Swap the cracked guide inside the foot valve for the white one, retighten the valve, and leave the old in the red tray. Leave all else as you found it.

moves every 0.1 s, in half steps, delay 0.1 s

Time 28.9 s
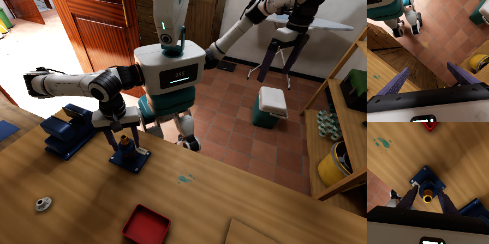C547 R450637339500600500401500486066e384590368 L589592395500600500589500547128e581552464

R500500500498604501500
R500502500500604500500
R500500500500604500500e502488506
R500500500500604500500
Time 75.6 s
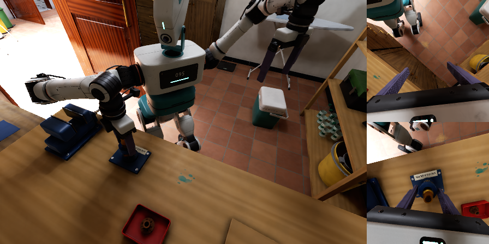C547 R450637339500600499577500436066e384594365 L589592395500600500589500547128e581552464

R500500500501402502500e501502498
R500500500501438502500
R500500500500478500500
R500500500
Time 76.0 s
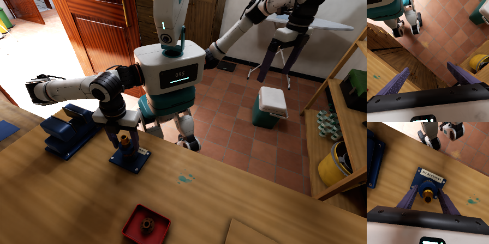C547 R450637339500600500599500488066e384595365 L589592395500600500589500547128e581552464

R500500500500500500460
R500500500500500500460
R500500500500502500460
hold
hold
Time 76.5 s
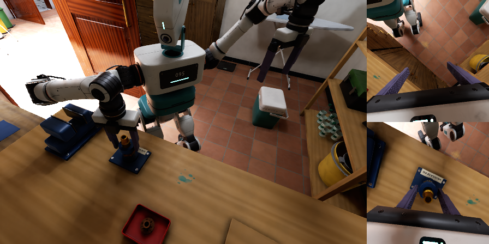C547 R450637339500600500599500487060e384595365 L589592395500600500589500547128e581552464

R500500500500500500460
R500500500500506500490
R500500500500542500490
R500500500500582500490
